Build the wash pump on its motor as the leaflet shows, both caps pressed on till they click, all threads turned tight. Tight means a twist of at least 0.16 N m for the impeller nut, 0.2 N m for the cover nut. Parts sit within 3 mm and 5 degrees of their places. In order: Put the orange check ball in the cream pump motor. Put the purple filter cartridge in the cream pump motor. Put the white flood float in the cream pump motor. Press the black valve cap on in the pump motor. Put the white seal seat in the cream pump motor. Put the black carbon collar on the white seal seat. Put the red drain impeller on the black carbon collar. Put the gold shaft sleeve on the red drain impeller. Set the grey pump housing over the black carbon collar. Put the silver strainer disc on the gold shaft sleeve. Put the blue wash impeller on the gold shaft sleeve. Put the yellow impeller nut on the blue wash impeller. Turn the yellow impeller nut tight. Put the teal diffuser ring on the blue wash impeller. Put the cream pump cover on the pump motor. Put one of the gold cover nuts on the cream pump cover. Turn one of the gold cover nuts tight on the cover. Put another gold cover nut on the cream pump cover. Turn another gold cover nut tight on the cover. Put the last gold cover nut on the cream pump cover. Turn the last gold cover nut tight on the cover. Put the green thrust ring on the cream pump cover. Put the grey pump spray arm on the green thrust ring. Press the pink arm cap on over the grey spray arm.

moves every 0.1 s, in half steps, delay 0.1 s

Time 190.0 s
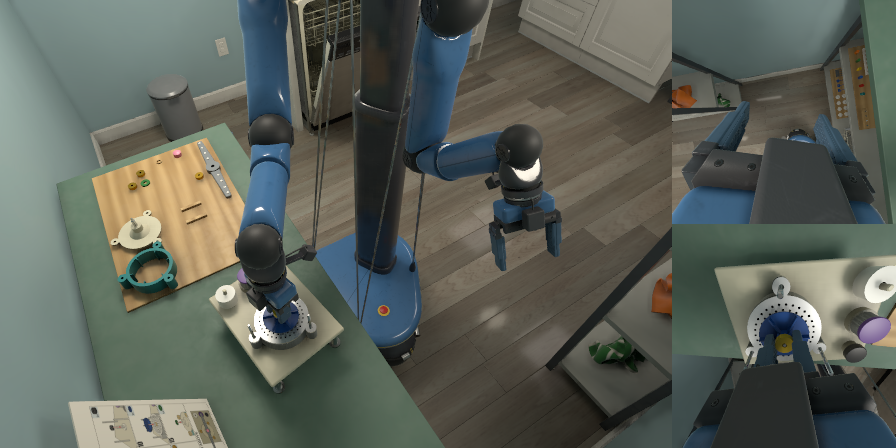C551 R461698354500600500440500580024e457647434 L585674368521588458403515481094e544674447

R502498501500588500500
R502498501500590500500
R502498501500590500500
R502498501500590500500
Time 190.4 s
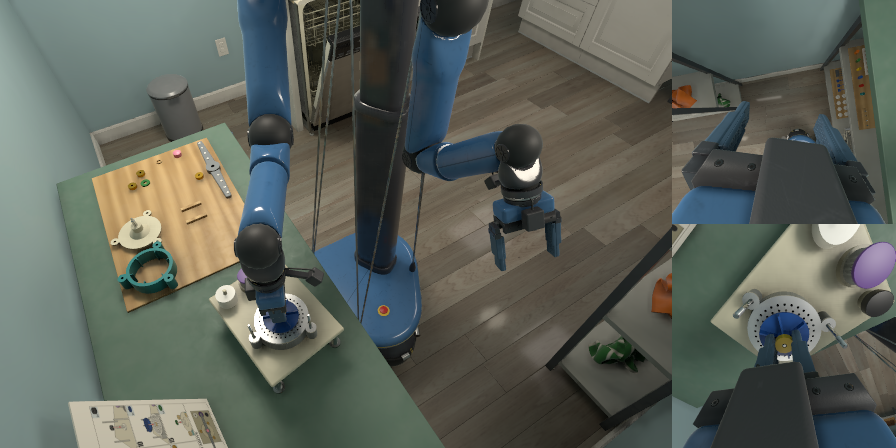C551 R461698354500600500502500600024e457647434 L585674368521588458403515481094e544674447

R501498498500592500500
R500498500500592500500
R498500499500592500500
R498500499500570500500
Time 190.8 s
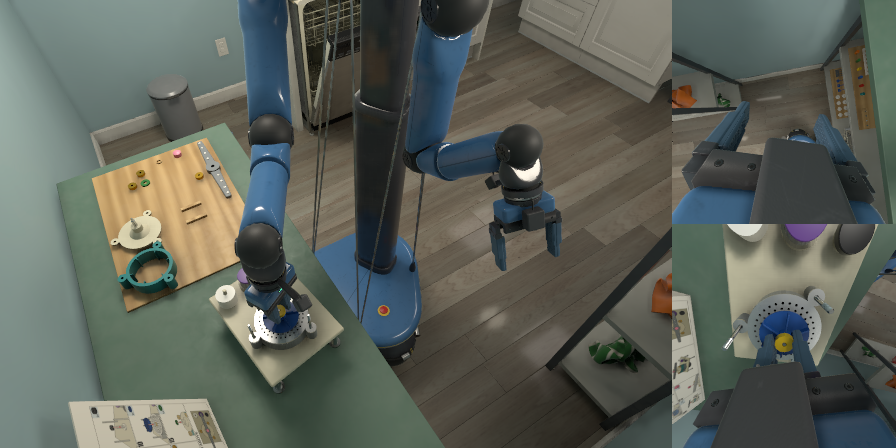C551 R461698354500600500565500576025e457647434 L585674368521588458403515481094e544674447

R500500500500534500500
hold
hold
hold
hold
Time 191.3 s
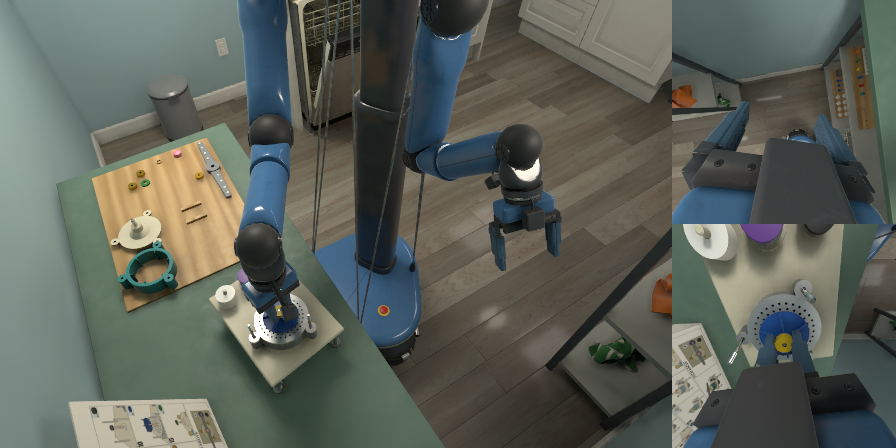C551 R461698355500600500575500566023e457647434 L585674368521588458403515481094e544674447

R501500498500530500500
R501500498500554500500
R498500499500540500500
hold
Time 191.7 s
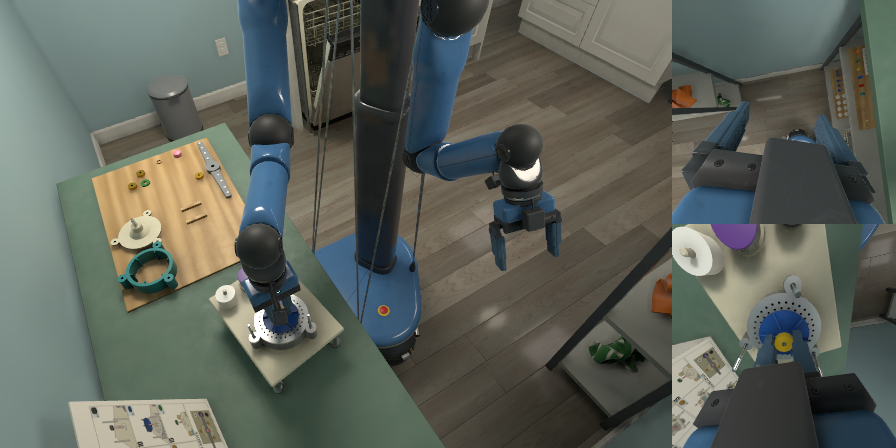C551 R461698354501600500589500545025e457647434 L585674368521588458403515481094e544674447

R497500501499504502500
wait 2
R500500500500502500510
R500500500500500500506
hold
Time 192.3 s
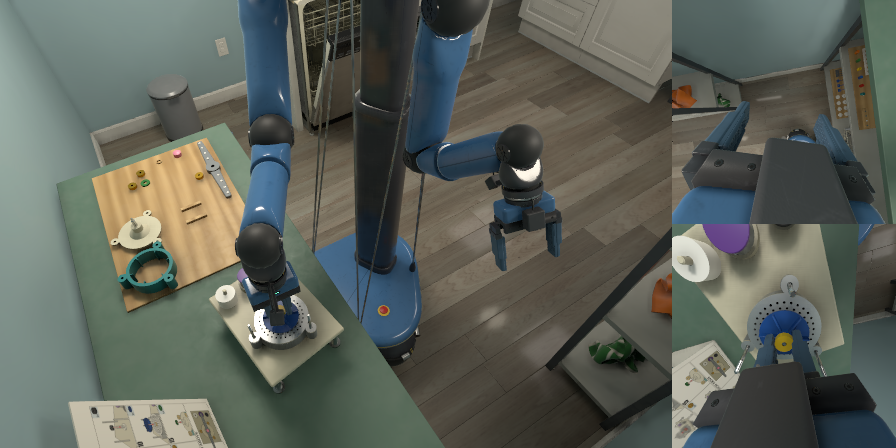C551 R461698354500600500590500544025e457647434 L585674368521588458403515481094e544674447

hold
hold
hold
hold
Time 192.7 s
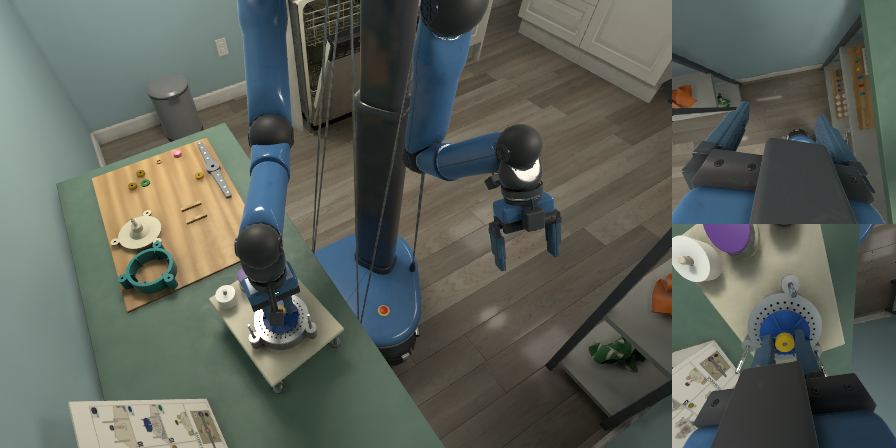C551 R461698354500600500590500544031e457647434 L585674368521588458403515481094e544674447

hold
R495484502
R487470505500498500500
R469474514500484500500
R447486524500468500497
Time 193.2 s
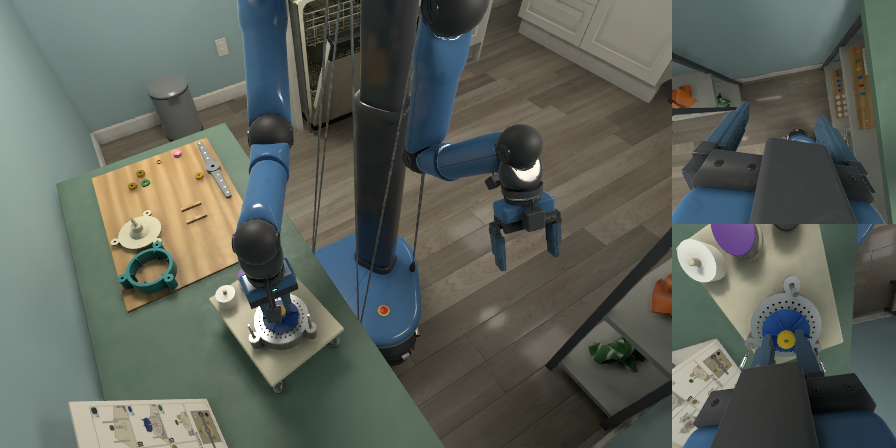C551 R459694355500600499589500546031e456648435 L585674368521588458403515481094e544674447

R420500534502456501500
R402510540502448501500
R396516542500440500500
R398520543500438500500
